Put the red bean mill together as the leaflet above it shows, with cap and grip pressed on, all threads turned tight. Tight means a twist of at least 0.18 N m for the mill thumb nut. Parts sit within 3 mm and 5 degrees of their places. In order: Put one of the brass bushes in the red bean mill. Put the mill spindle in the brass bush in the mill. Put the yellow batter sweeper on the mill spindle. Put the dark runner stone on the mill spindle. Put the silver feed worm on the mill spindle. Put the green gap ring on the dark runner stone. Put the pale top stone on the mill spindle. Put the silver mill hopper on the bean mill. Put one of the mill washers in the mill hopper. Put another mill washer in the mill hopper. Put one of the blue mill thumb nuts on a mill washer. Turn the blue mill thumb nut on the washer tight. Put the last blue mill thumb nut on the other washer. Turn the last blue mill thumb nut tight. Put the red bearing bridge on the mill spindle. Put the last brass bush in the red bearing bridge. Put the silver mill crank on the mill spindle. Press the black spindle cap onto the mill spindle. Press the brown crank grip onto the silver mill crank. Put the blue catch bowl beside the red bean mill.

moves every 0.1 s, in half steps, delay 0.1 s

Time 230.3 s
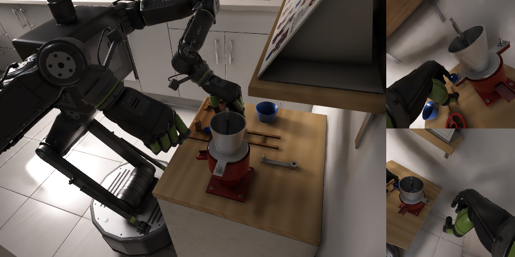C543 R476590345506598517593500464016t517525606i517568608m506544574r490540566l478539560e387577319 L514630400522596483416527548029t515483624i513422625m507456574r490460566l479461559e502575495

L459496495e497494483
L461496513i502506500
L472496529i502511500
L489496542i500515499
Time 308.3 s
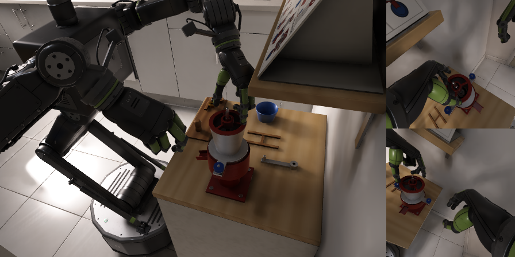C543 R475590345506598517594500465036t515521624i524572625m506572625r490540566l478539560e386577320 L510602378476596483437498577070t515502625i519402626m504433618r490459565l478461559e498566482

Li504495499m502474502
Lm502488499
hold
Lm500497500
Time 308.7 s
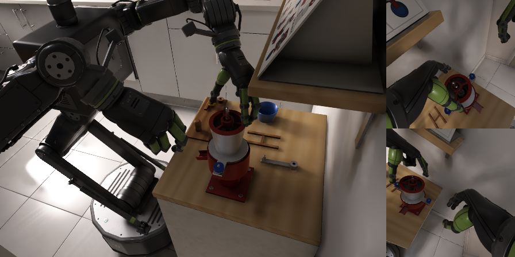C543 R475590345506598517594500465036t515521624i524572625m506572625r490540566l478539560e386577320 L510602378476596483437498577096t515512623i523394624m506395625r490459565l478461559e498566482

hold
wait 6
L499498532502500497500t500485502i500509501m500510500
L498498563504502495500t500482502i500512501m500512500
L498504590505502494500i500513500m500512500e511492580
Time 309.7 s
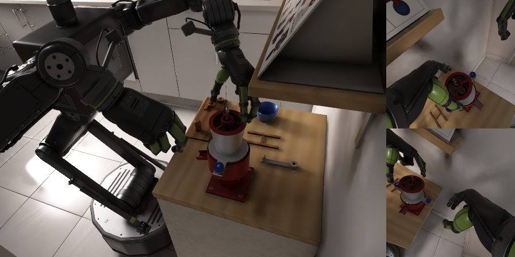C543 R475590345506598518594500465036t515521624i524572625m506572625r490540566l478539560e386577320 L510602382478596485437498577090t515505624i523401626m506399625r490459565l478461559e498565484

L496514604505502494500t500489500i500511500m500512500e507494592
L493526604506502492500t500489500i500511500m500512500
L491540600506504492500t500487500i500512500m500512500
L488552595506504492500t500489500i500511500m500512500
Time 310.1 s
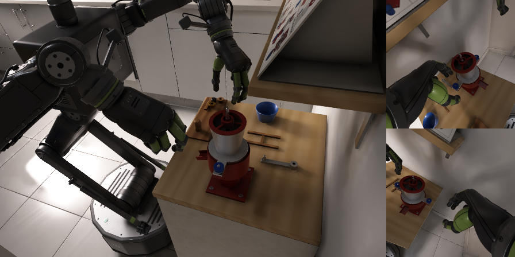C543 R475590345506598517594500465036t515521624i524572625m506572625r490540566l478539560e386577320 L510606403483598488438499578058t515488625i523416626m506415625r490459565l478461559e500565503

L487560592506504495500t500500499i501500500m500501500
L487562589506504495500t501493498i500504499m500504499r500500499l501500499
L486566587505504494500t500500499i500502500m500501500r500501501l501500500e483526577
L485568585505504494500t500491499i499507499m500507499r500500499l500500499
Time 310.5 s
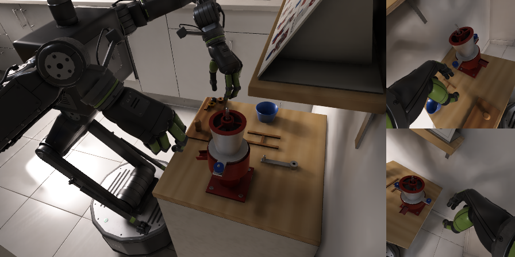C543 R475590345506598517594500465036t515521624i524572625m506572625r490540566l478539560e386577320 L508619422488599492440499580043t515480624i524423625m506422625r490459565l479461559e498571521

L484568587506504495500t500500501i500503500m500504500r500500501l500500501
L485568585505504494500t500496500i500502500m500502500l500501500
L485568585505504494500t501489498i500506499m500505499r500500498l500500498
L485568585505502494500t500502500i500500501m500500501r500500501l501500500
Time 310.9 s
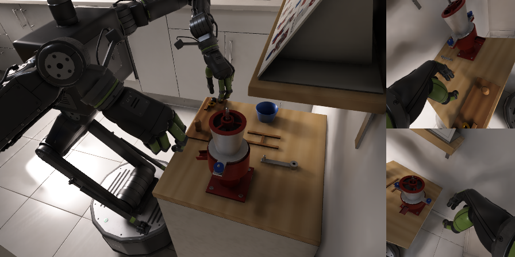C543 R475590345506598517594500465036t515521624i524572625m506572625r490540566l478539560e386577320 L505634441493600495442500582035t515476624i523427625m506427625r490460566l479461559e493578538

L485568585505502494500r500500501l500500501
L486568584504504495500m500498501
L485564581504504495500i500499500
L489552566504502495500
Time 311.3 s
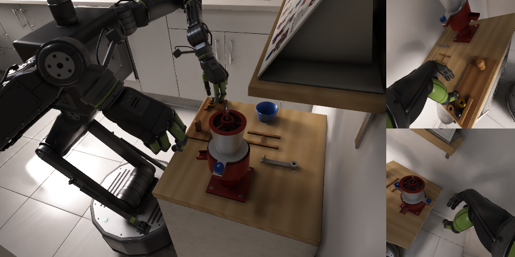C543 R475590345506598517594500465036t515521624i524572625m506572625r490540566l478539560e386577320 L502649459497600498444500583037t515479624i523427626m506427626r490460566l478461560e483585553

L493536547502502497500
L494520525
L497506510
hold
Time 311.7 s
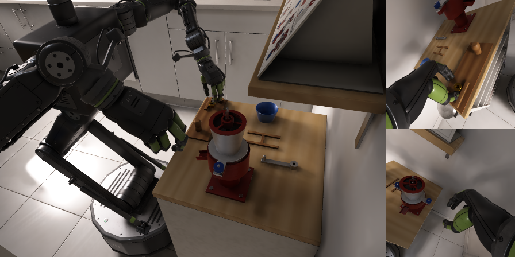C543 R475590345506598517594500465036t515521624i524572625m506572625r490540566l478539560e386577320 L501656467499600500445500583037t515479624i523427626m506427626r490460566l478461560e475588561

hold
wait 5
L498498499
hold
hold
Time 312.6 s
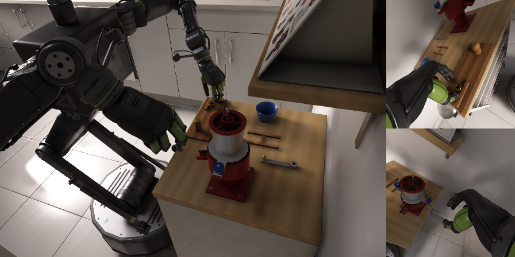C543 R475590345506598517594500465036t515521624i524572625m506572625r490540566l478539560e386577320 L501656467499600500445500583037t515479624i523427626m506427626r490460566l478461560e475588561

hold
L500516500501500498500e508500493
L501532498e513502489
L501536498500500497500
L500530500
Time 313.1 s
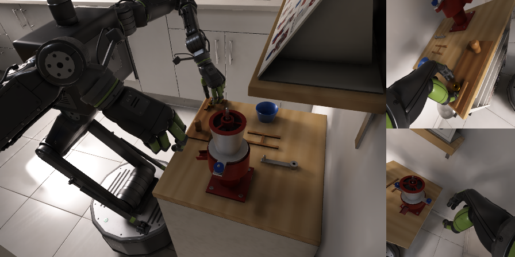C543 R475590345506598517594500465036t515521624i524572625m506572625r490540566l478539560e386577320 L501660467499600500445499583037t515479624i523427626m506427626r490460566l478461560e476588560

L499516502
L499504502
Lt500500501
Lt500496501i500506500m500505500
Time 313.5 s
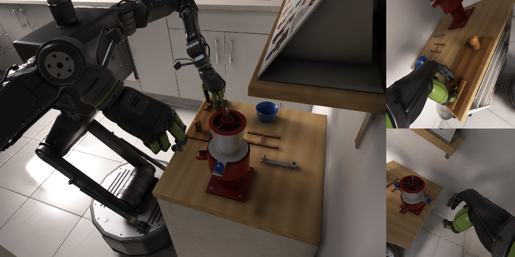C543 R475590345506598517594500465036t515521624i524572625m506572625r490540566l478539560e386577320 L501664467500600500445500583037t515479624i523427626m506427626r490460566l478461560e477590559

hold
Lt500495500i500506500m500505500
Lt500494500i500506500m500506500
Lt500493500i500506500m500505500
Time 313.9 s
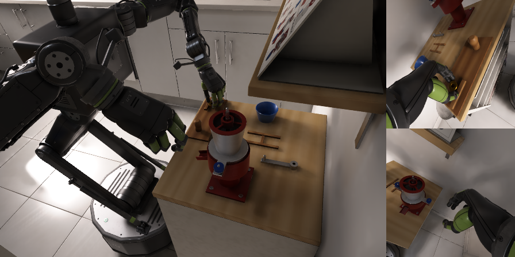C543 R475590345506598517594500465036t515521624i524572625m506572625r490540566l478539560e386577320 L501663467500600500445500583030t515478625i523433626m506432626r490460566l478461560e477590559

Li500506500m500506500
Lt500491499i500507500m500506500
Lt500496499i500503500m500503500
Lt501491498i500503498m500502498r500500499l501500499
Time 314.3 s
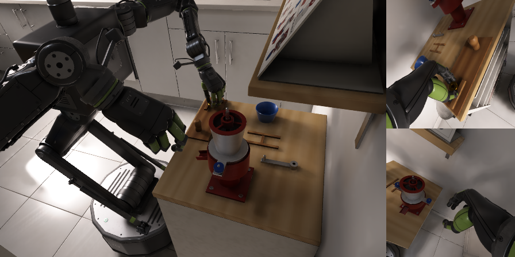C543 R475590345506598517594500465036t515521624i524572625m506572625r490540566l478539560e386577320 L501663467500600500445500583022t515476625i524439626m506438626r490460566l478461560e477590559

Lt501488497i499503498m500503498r500500497l501500497
hold
Lt501488498i499504499r500500497l501500497
Lm500504498r500500497l501500497
